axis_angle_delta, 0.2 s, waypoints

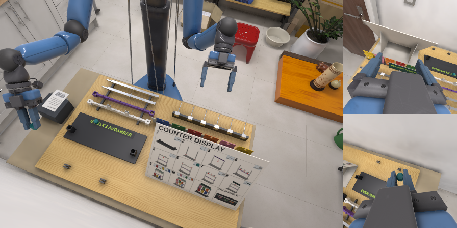R 781 -249 1121, 66 25 -71, 35 -94 -1, 20. L 515 378 1187, 86 0 -50, 0 -100 0, 94. Base. Camera 985 258 1763, -48 -4 -88, -18 98 5

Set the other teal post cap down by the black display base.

right position: 0.0 0.2 0.0; rotation: -0.94 0.18 -0.28 0.1; gripper: 0.0
left position: 0.1 0.2 -0.1; rotation: -0.94 0.33 0.02 0.1
